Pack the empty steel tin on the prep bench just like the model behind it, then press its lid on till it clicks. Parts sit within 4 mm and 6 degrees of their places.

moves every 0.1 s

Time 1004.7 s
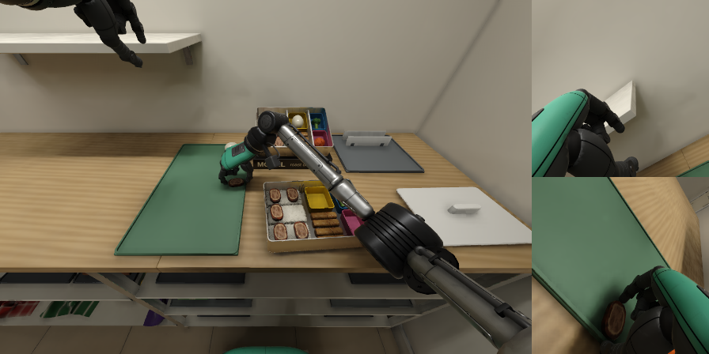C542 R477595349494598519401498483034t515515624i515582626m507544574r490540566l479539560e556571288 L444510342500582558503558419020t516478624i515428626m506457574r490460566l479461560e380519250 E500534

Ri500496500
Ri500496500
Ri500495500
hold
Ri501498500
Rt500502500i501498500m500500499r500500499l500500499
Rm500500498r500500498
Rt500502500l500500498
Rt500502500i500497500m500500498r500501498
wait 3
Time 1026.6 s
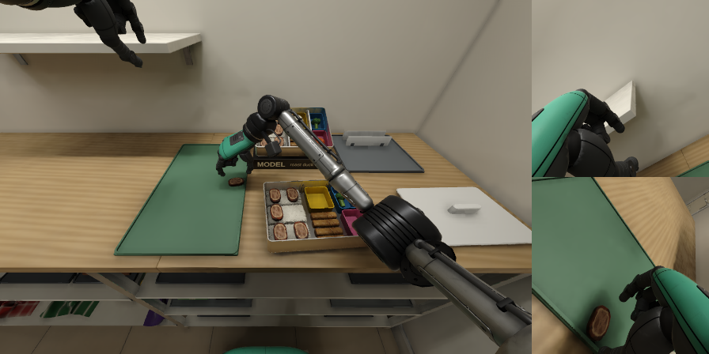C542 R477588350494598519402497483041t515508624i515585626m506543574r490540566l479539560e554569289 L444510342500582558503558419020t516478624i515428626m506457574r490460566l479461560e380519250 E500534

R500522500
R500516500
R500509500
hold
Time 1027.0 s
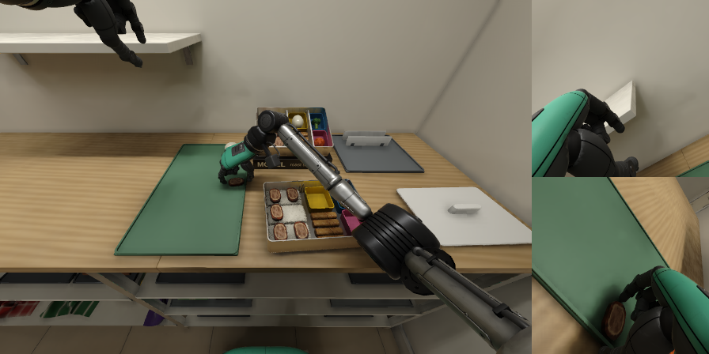C542 R477596350494598519402498483041t515508624i515585626m506543574r490540566l479539560e555572287 L444510342500582558503558419020t516478624i515428626m506457574r490460566l479461560e380519250 E500534

R500500500
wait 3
Rt500501500
Rt500506500i500496500
hold
Ri500495500
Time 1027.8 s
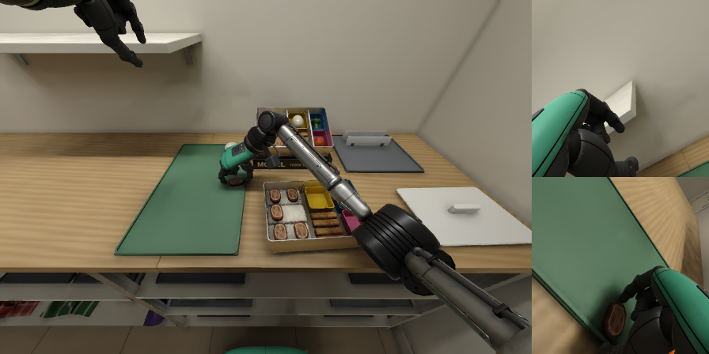C542 R477596350494598519402497483035t515513624i515583626m506543574r490540566l479539560e555572287 L444510342500582558503558419020t516478624i515428626m506457574r490460566l479461560e380519250 E500534

Rt500503500i500495500
Rt500498500
Rt500498500i500495500
Ri500495500
hold
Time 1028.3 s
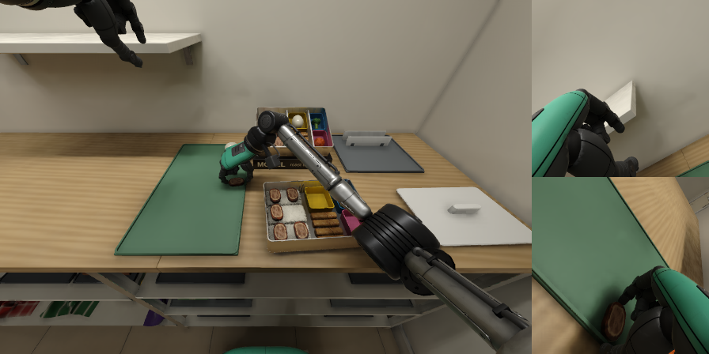C542 R477596350494598519402497483035t515511624i515579626m506543574r490540566l479539560e555572287 L444510342500582558503558419020t516478624i515428626m506457574r490460566l479461560e380519250 E500534

Ri500495500
Ri500495500
Rt500502500i501497500
Rm500500499r500500499l500500499
Rt500503500i501497500m500500498r500500498l500500498
hold
Rr500501498
Ri500496499m500500499
hold
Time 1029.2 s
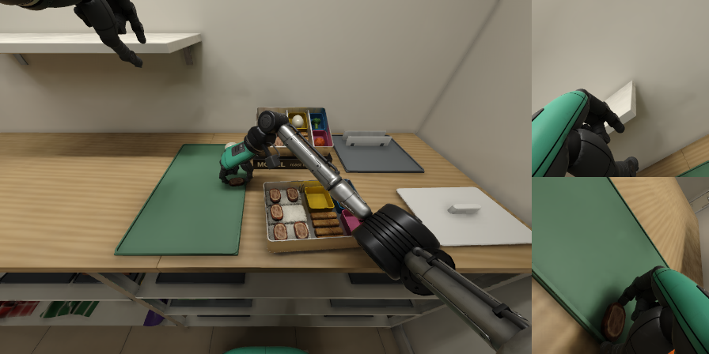C542 R477595350494598519402497483033t515513624i515578626m506543572r490541564l479539558e555572287 L444510342500582558503558419020t516478624i515428626m506457574r490460566l479461560e380519250 E500534

Rt500502500
hold
R501496500
R501490500
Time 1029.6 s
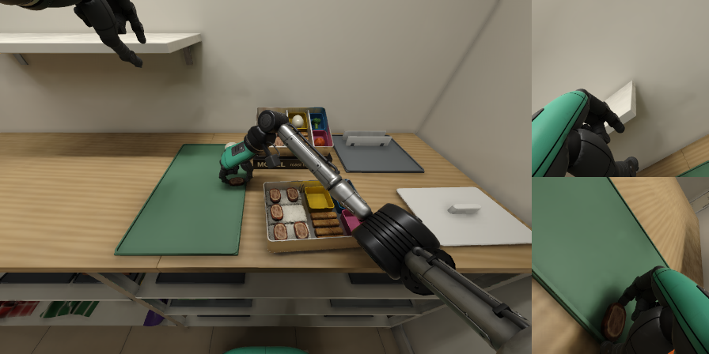C542 R477595350494598519402498483031t515514624i514578625m506543571r490541564l479539558e555572287 L444510342500582558503558419020t516478624i515428626m506457574r490460566l479461560e380519250 E500534

R500482500500500499500
R500475499i501497500
R500477499t500501500i501497500
R500487500
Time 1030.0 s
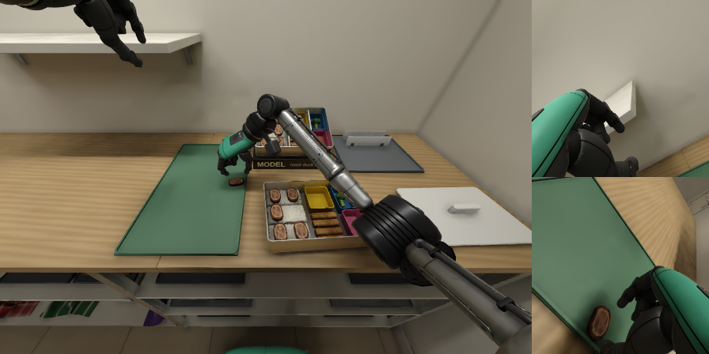C542 R477586350495598519402498483028t515515624i515574625m506543571r490541564l479539558e554568289 L444510342500582558503558419020t516478624i515428626m506457574r490460566l479461560e380519250 E500534

Ri500500501m500500503r500499503l500500502
Rt500505500i500496500
hold
Rt500505500i500495500
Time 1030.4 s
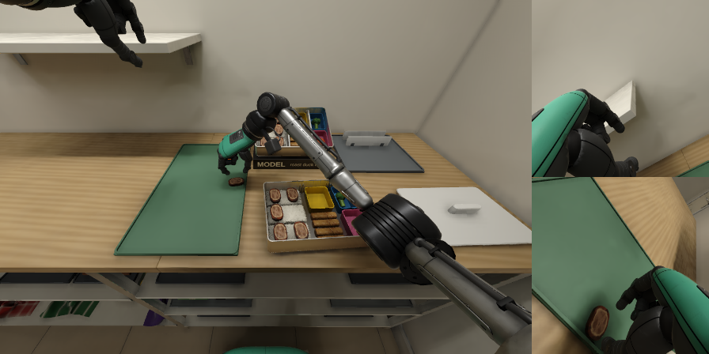C542 R477586350495598519402498483023t515519624i516571625m506543574r490540566l478539560e554568289 L444510342500582558503558419020t516478624i515428626m506457574r490460566l479461560e380519250 E500534

Rt500505500i500496500
Rt500505500i500496500
R500498500t500505500i500495500
R500494500t500505500i500496500
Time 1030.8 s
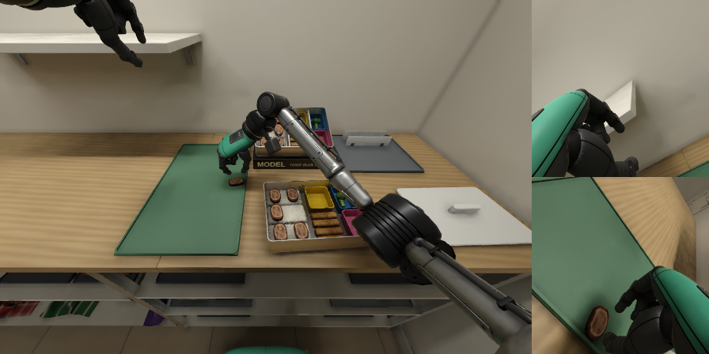C542 R477586350495598519402498483015t515525625i516566625m506543574r490540566l478539560e554567289 L444510342500582558503558419020t516478624i515428626m506457574r490460566l479461560e380519250 E500534

R500489499t500505500i500496500
R500485499t500505500i500495500
R499485500500500499500t499496500i499506500
R497490501500501499500t499489500i499513500
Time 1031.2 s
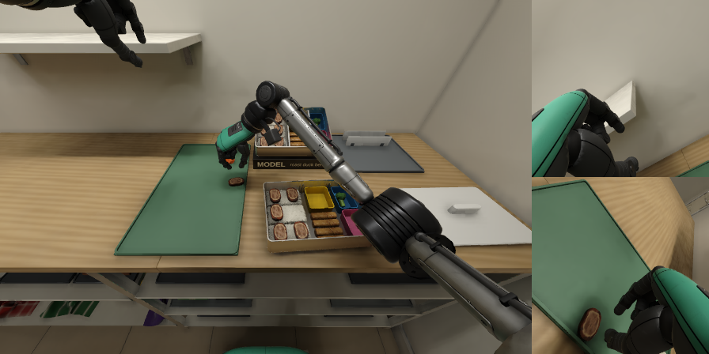C542 R477580350496598519401499483013t515527625i515565626m506543574r490540566l478539560e553565291 L444510342500582558503558419020t516478624i515428626m506457574r490460566l479461560e380519250 E500534

R496496501t500483500i500518500
R497500501500501500500t500484500i500517500
hold
hold
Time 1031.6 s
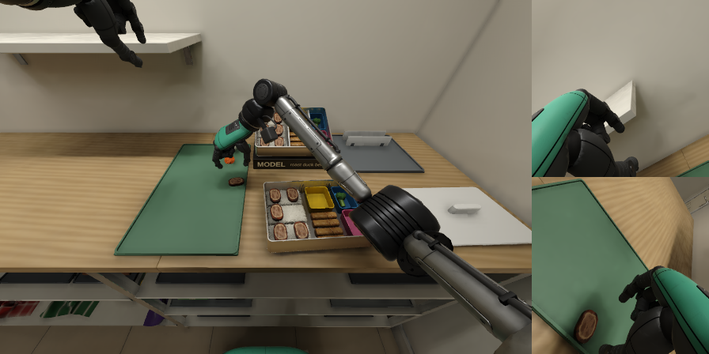C542 R476580350496598519401499484040t515510625i515585626m506543574r490540566l478539560e552564291 L444510342500582558503558419020t516478624i515428626m506457574r490460566l479461560e380519250 E500534

hold
R503505499500499501500
R505512499500499502500
R504520499
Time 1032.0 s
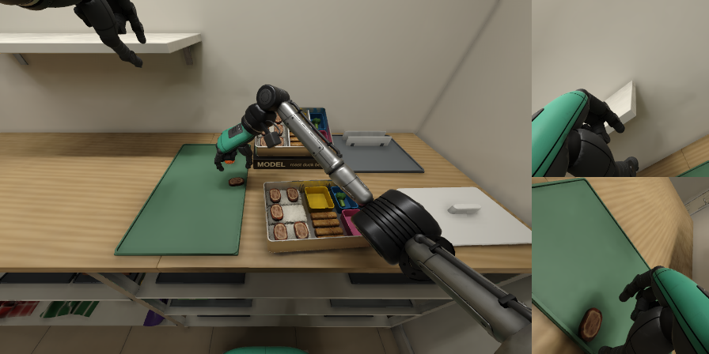C542 R477583350494598519401498483041t515508625i515585626m506543574r490540566l478539560e553566290 L444510342500582558503558419020t516478624i515428626m506457574r490460566l479461560e380519250 E500534

R501523499
R500525499
R500523500
R500519500
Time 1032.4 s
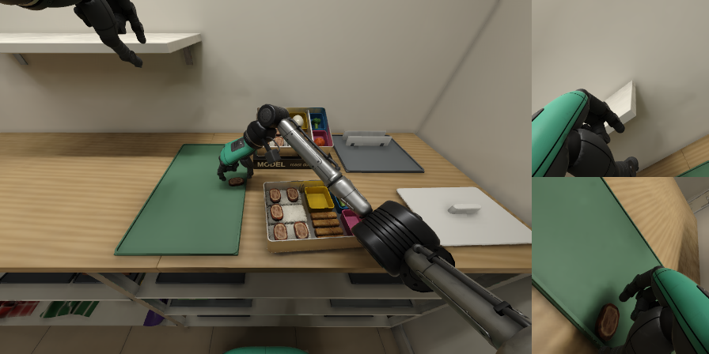C542 R477593350494598519401498483041t515508625i515585626m506543574r490540566l478539560e554570288 L444510342500582558503558419020t516478624i515428626m506457574r490460566l479461560e380519250 E500534

R500513500
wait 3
R500500500
hold
hold
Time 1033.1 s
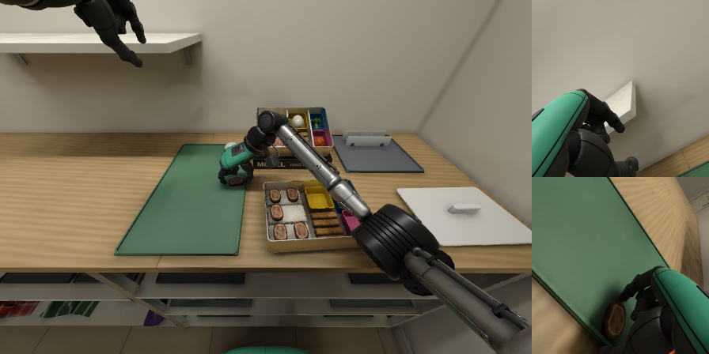C542 R477596350494598519401497483041t515509625i515585626m506543574r490540566l478539560e554572287 L444510342500582558503558419020t516478624i515428626m506457574r490460566l479461560e380519250 E500534

Rt501503500i500498500
R500501500t500505500i500496500
hold
Rt500504500i500495500
Rt500498500
hold
Ri500495500
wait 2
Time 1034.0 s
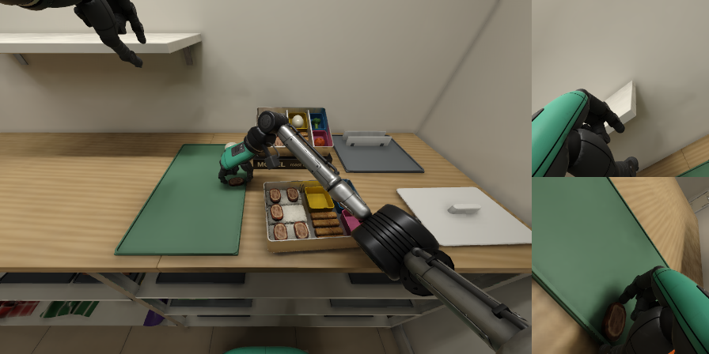C542 R477596350494598519401497483037t515510625i514581626m506543574r490540566l478539560e554572287 L444510342500582558503558419020t516478624i515428626m506457574r490460566l479461560e380519250 E500534

Ri500495500
hold
Ri501495500
Ri501495500
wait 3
Ri500494500
hold
hold
Ri501494500
Ri501493500
hold
Ri501492500
Rt500502500i501495499r500500499
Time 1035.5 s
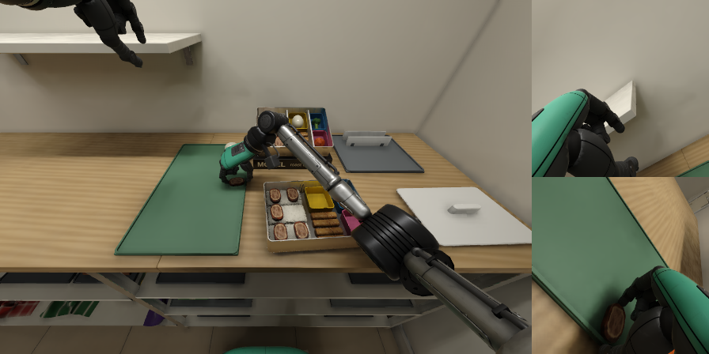C542 R477595350494598519401497483035t515510625i514577626m506543574r490540566l478539560e554572287 L444510342500582558503558419020t516478624i515428626m506457574r490460566l479461560e380519250 E500534

Rm500500499r500501498l501500499
Rt500503500i501495499m500500498l501500498
Rr500500498
Rm500500498
Rr500500499
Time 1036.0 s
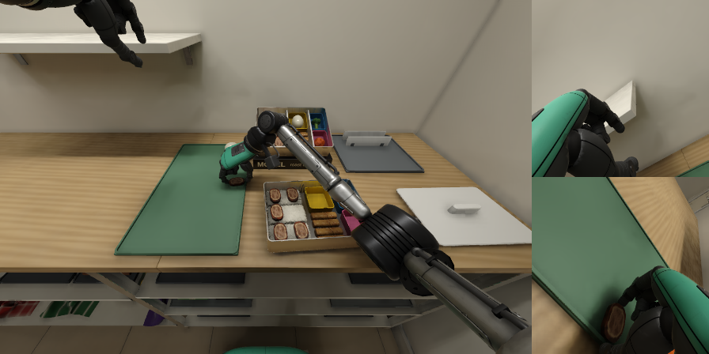C542 R477596350494598519401497483033t515512625i514577626m506543571r490540564l479539558e554572287 L444510342500582558503558419020t516478624i515428626m506457574r490460566l479461560e380519250 E500534

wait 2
R501495500
R501488500
R501478500501500499500
R501473500
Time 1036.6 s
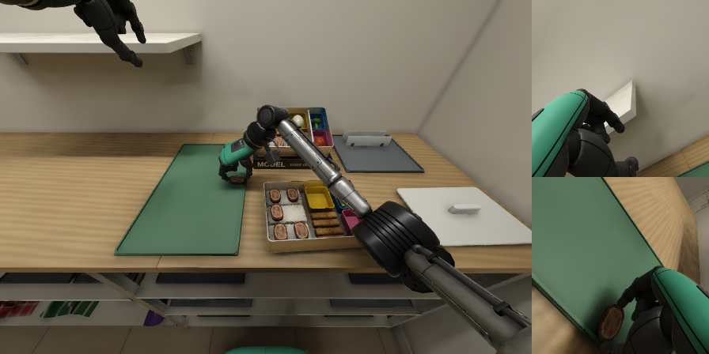C542 R477591350495598520401498483031t515513625i515574625m506543571r490540564l479539558e554570288 L444510342500582558503558419020t516478624i515428626m506457574r490460566l479461560e380519250 E500534

R500476499500500499500t500501500i500497500
R499487499t500502500i500497500
Rt500501500i499500500m500500503r500500502l500500502
Rt500506500i500495500
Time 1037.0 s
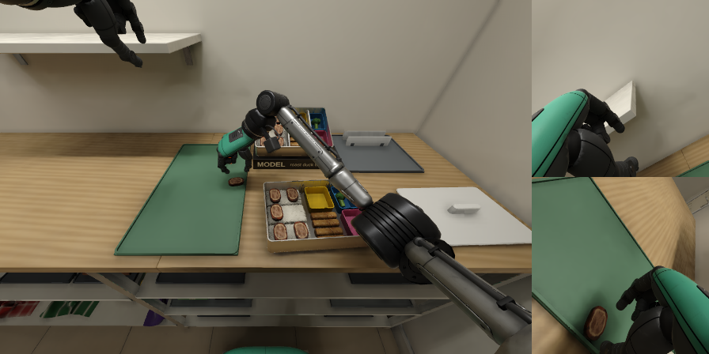C542 R477585350496598520401499483028t515514625i515571625m506543572r490540564l479539558e554567290 L444510342500582558503558419020t516478624i515428626m506457574r490460566l479461560e380519250 E500534

Rr500500502
Rt500506500i500495500
Rt500506500i500495500
Rt500506500i500495500
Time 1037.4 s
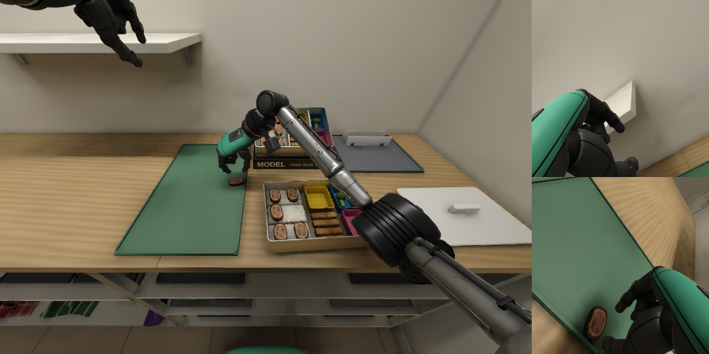C542 R477585350495598520401499483019t515521625i515566625m506543574r490540566l479539560e553567290 L444510342500582558503558419020t516478624i515428626m506457574r490460566l479461560e380519250 E500534

R500499500t500506500i500495500
R500496500t500506500i500495500
R500492500t500506500i501495500
R500488499t500506500i501495500
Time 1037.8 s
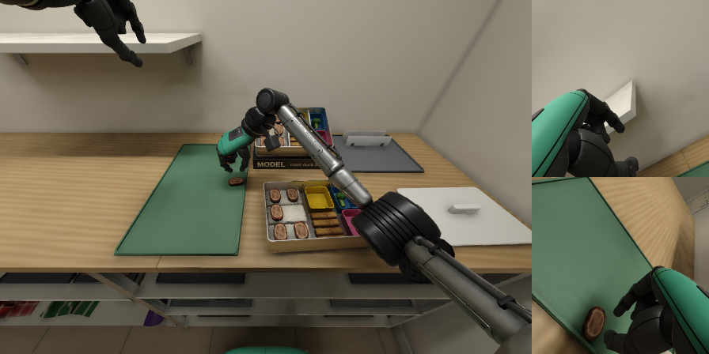C542 R477584350495598520401499483009t515528625i516560626m506543574r490540566l479539560e553566290 L444510342500582558503558419020t516478624i515428626m506457574r490460566l479461560e380519250 E500534

R500486499t500501500i500503500
R498490500t500493500i499512500
R496496502500499500500t500487500i499518500
Rt500483500i499519500
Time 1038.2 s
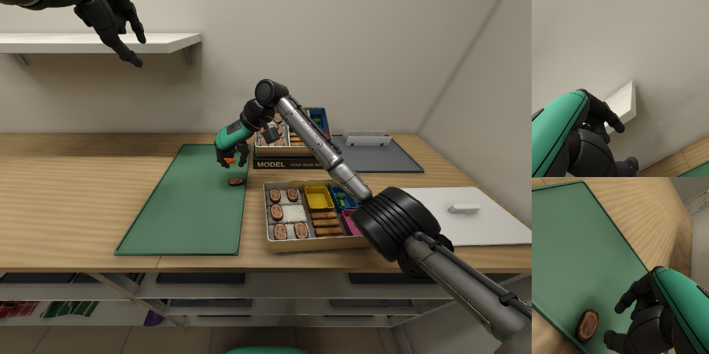C542 R476580350495598520402499483017t515524625i515569626m506543574r490540566l479539560e552564291 L444510342500582558503558419020t516478624i515428626m506457574r490460566l479461560e380519250 E500534

Rt500484500i500516500
R500499500
hold
hold
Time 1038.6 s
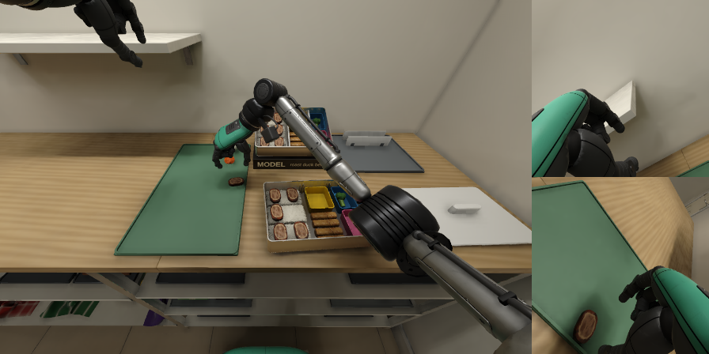C542 R476580350495598519402499482040t515509625i515584626m506543574r490540566l479539560e552564291 L444510342500582558503558419020t516478624i515428626m506457574r490460566l479461560e380519250 E500534

hold
R502506499500499500500
R504513499500498501500
R504520499
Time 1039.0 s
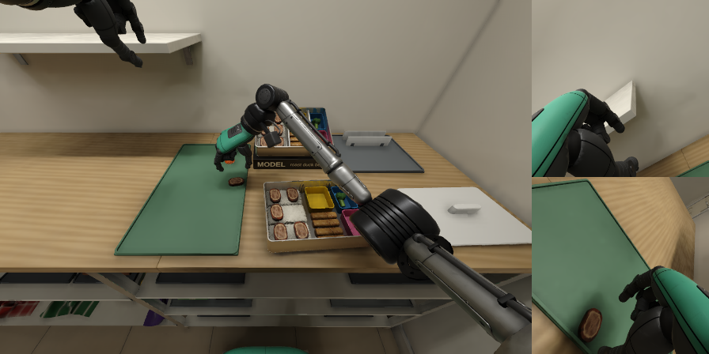C542 R477583350494598519402498481041t515508625i515585626m506543574r490540566l479539560e553565290 L444510342500582558503558419020t516478624i515428626m506457574r490460566l479461560e380519250 E500534

R502523500
R501525500
R500524500
R500520499
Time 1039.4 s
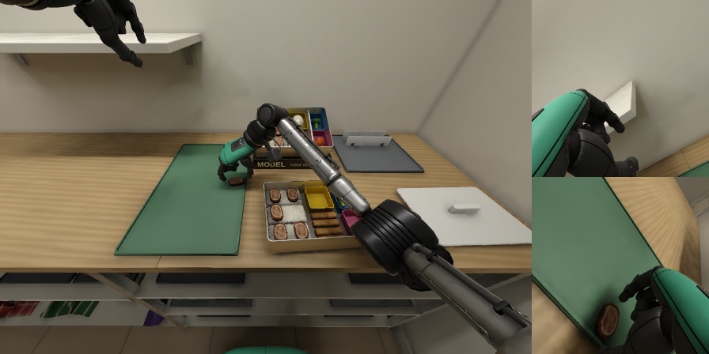C542 R477593350494598519402498481041t515508625i515585626m506543574r490540566l479539560e554570288 L444510342500582558503558419020t516478624i515428626m506457574r490460566l479461560e380519250 E500534

R500513499
R500507500
R500502500
hold
Ri500501500
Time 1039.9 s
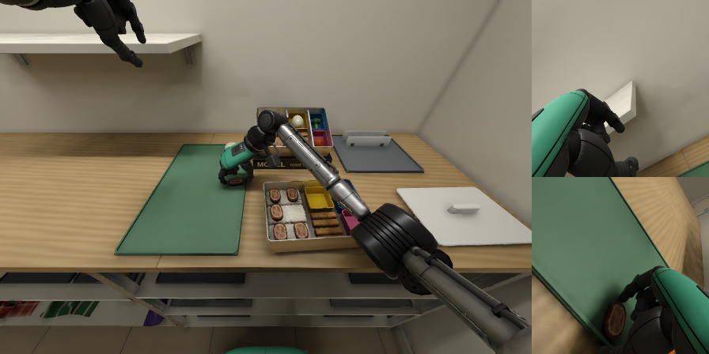C542 R477596350494598519402498481041t515508625i515585626m506543574r490540566l479539560e554572288 L444510343500581558503558419020t516478624i515428626m506457574r490460566l479461560e380519250 E500534

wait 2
Ri500498500
Rt500503500i500496500
R500500500
Ri500496500
Rt500503500i500496500
Ri500495500
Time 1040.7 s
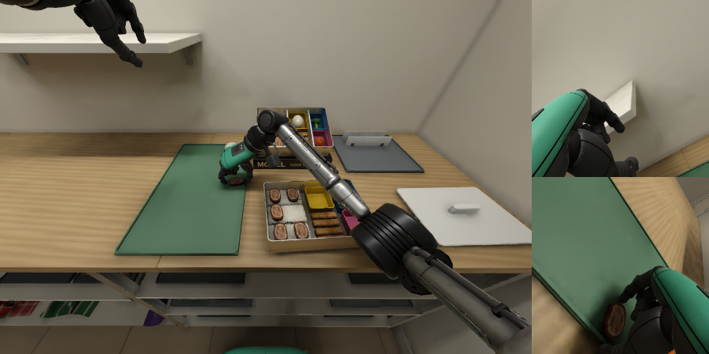C542 R477596350494598519402498481037t515512625i515583626m506543574r490540566l479539560e554571287 L444510342500582558503558419020t516478624i515428626m506457574r490460566l479461560e380519250 E500534

hold
Rt500503500i500495500
Ri500495500
Rt500498500
Ri501495500
Ri501494500
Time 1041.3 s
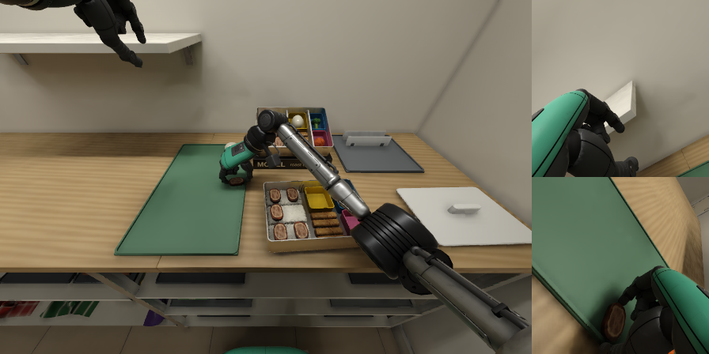C542 R477595350494598519402498481035t515511625i515578626m506543574r490540566l479539560e554571287 L444510342500582558503558419020t516478624i515428626m506457574r490460566l479461560e380519250 E500534

hold
Rt500500499i500498500
Rt500502499i500497499m500500499r500500499l500500499
Rt500503499m500500498r500500498
Rt500503500i501496499l500500498
Rm500500498
hold
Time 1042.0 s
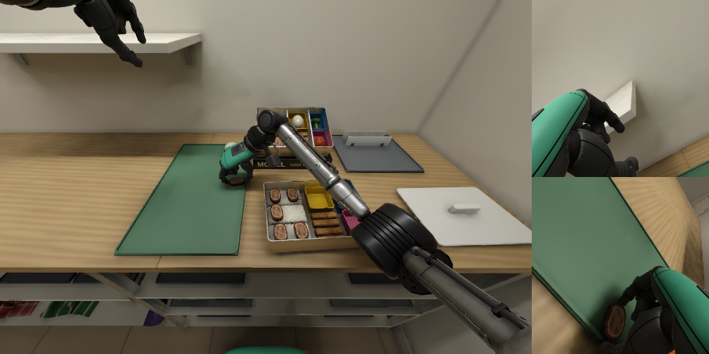C542 R477596350494598519402498481032t515513624i515577625m506543572r490540564l478539558e554571287 L444510342500582558503558419020t516478624i515428626m506457574r490460566l479461560e380519250 E500534

hold
R501494500r500500499
R501487500
R500478500
R500473500500500499500i500497500
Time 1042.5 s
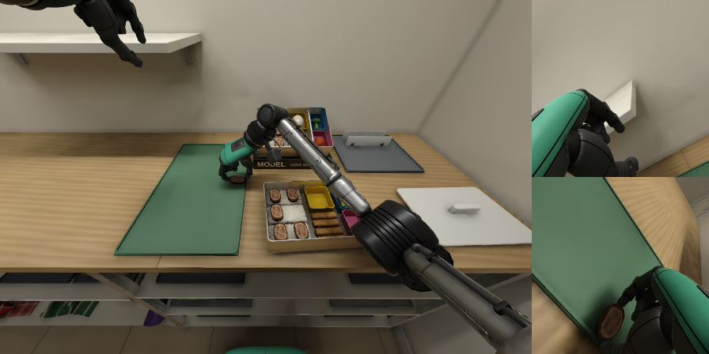C542 R477591350494598519402498481030t515514624i515575625m506543572r490540563l478539557e554570288 L444510342500582558503558419020t516478624i515428626m506457574r490460566l479461560e380519250 E500534

R500476500t500501500i500498500
R499487500
Rt500503500m500500503r500500503l501500502
R500500500t500505500i500497500
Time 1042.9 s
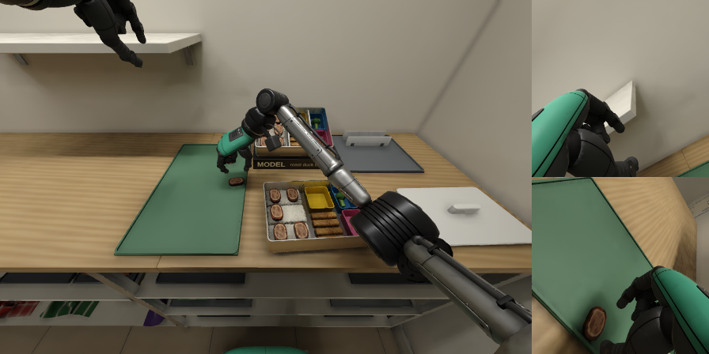C542 R477585350495598519402499481028t515515624i515573625m506543572r490540564l478539558e553566290 L444510342500582558503558419020t516478624i515428626m506457574r490460566l479461560e380519250 E500534

R500500500t500505500
Rt499505500i499497500
Rt499504500i499497500
Rt500504500
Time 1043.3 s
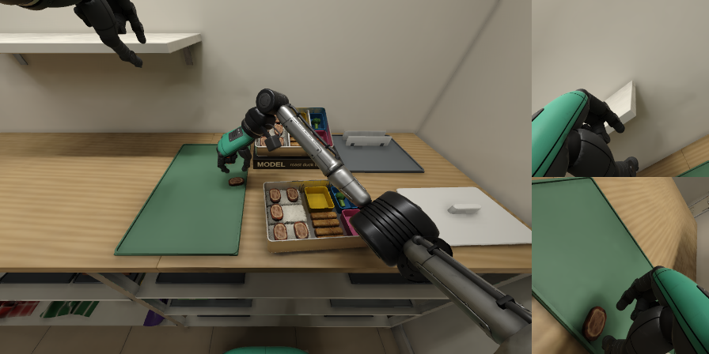C542 R477585350495598519402499481021t515521624i515570625m506543574r490540566l479539559e553566290 L444510342500582558503558419020t516478624i515428626m506457574r490460566l479461560e380519250 E500534

Rt500504500i500497500
R500498500t500504500i500496500
R500495500t500504500
R500491499t500504500i500496500
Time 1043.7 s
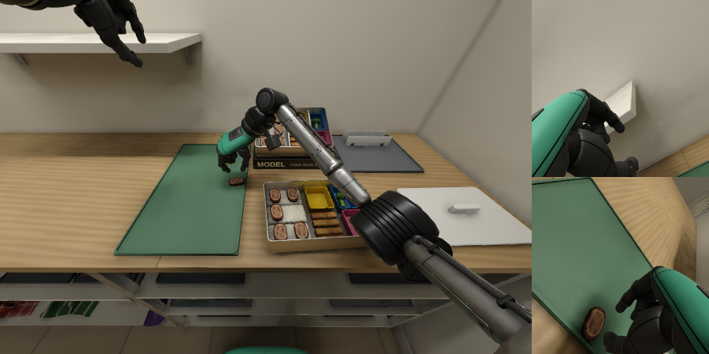C542 R477584350495598519402499481015t515525624i515567625m506543574r490540566l479539559e552566290 L444510342500582558503558419020t516478624i515428626m506457574r490460566l479461560e380519250 E500534

R500488499t500504500i500496500
R500487500t500495500i500506500
R498492500500501500500t500488500i500513500
R497497500500502500500t500483500i500518500
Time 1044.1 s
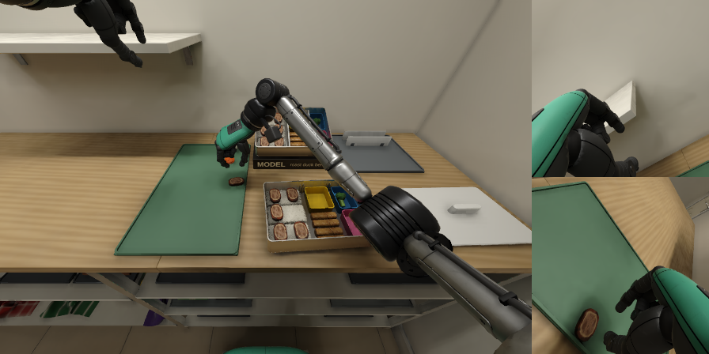C542 R477580350495598519402499481019t515523624i515570625m506543574r490540566l479539559e552564291 L444510342500582558503558419020t516478624i515428626m506457574r490460566l479461560e380519250 E500534

R498500500t500485500i500515500
hold
hold
hold
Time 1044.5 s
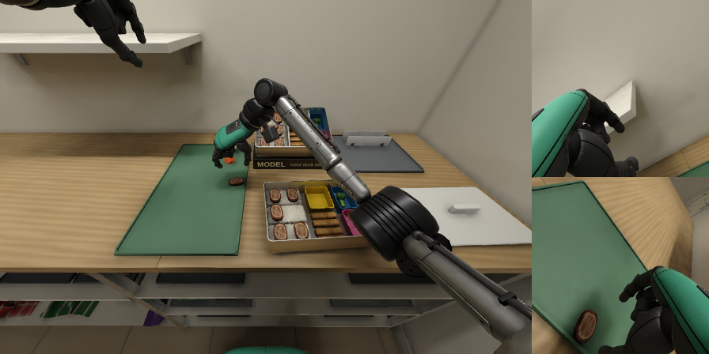C542 R476580350495598520402499482041t515509624i515585625m506543574r490540566l479539559e552564291 L444510342500582558503558419020t516478624i515428626m506457574r490460566l479461560e380519250 E500534

R502506500500499501500
R504513500
R504519500
R502522499
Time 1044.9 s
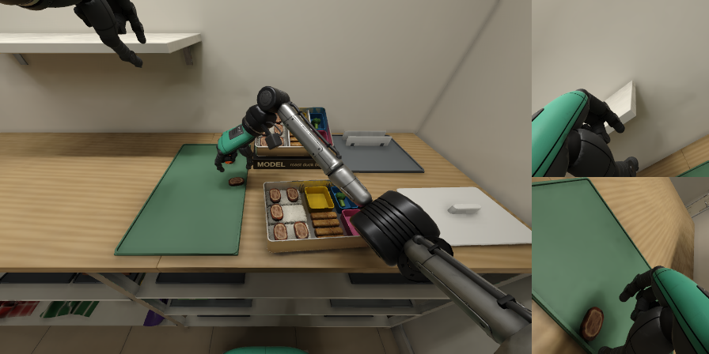C542 R477584350494598520402498482041t515508624i515585625m506543574r490540566l479539559e553567290 L444510342500582558503558419020t516478624i515428626m506457574r490460566l479461560e380519250 E500534

R500525499
R500524500
R500520500
R500513500
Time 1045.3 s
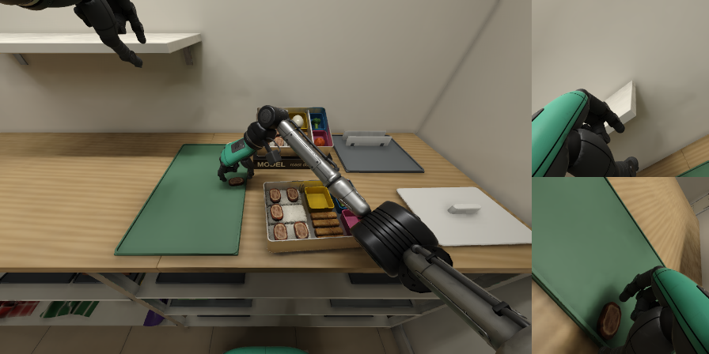C542 R477594350494598519402498482041t515508624i515585625m506543574r490540566l479539559e554571288 L444510342500582558503558419020t516478624i515428626m506457574r490460566l479461560e380519250 E500534

R500507499
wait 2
R500500500
Rt500503500i500496500
Rt500505500i500494500
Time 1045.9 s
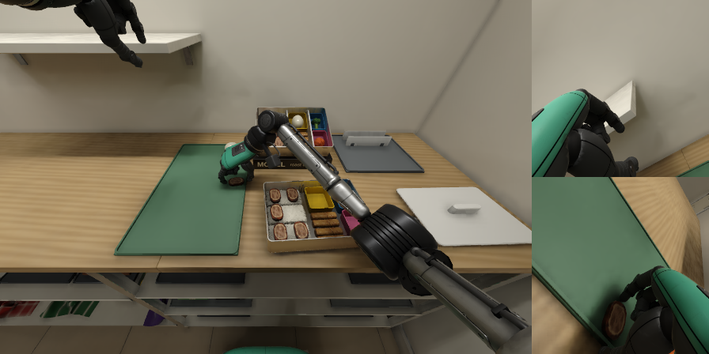C542 R477596350494598520402498482041t515508624i515585625m506543574r490540566l479539559e554572287 L444510342500582558503558419020t516478624i515428626m506457574r490460566l479461560e380519250 E500534

Rt500505500
Rt500504500i500494500
Rt500503500i500495500
Rt500503500i500495500
